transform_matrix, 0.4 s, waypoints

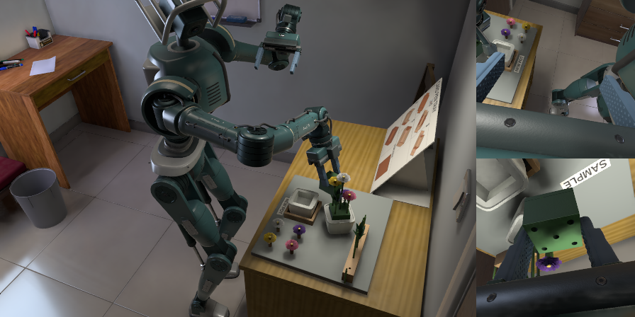R 513 -159 150, 29 -19 -94, 55 84 1, 54. L 306 66 408, -16 -83 -54, -98 18 1, 110. Base. Camera 480 -1176 1026, -20 76 -62, 98 20 -6
right matrix: -0.782 0.550 0.293 0.513 0.518 0.835 -0.186 -0.159 -0.347 0.006 -0.938 0.150; gripper: 0.054
left matrix: -0.083 -0.984 -0.158 0.306 -0.530 0.178 -0.829 0.066 0.844 0.014 -0.537 0.408; gripper: 0.110
base: 0.000 0.000 0.000

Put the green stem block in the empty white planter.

right matrix: -0.898 0.299 0.324 0.442 0.286 0.954 -0.089 -0.184 -0.335 0.013 -0.942 0.147; gripper: 0.051
left matrix: -0.083 -0.984 -0.158 0.306 -0.531 0.178 -0.828 0.066 0.843 0.015 -0.537 0.408
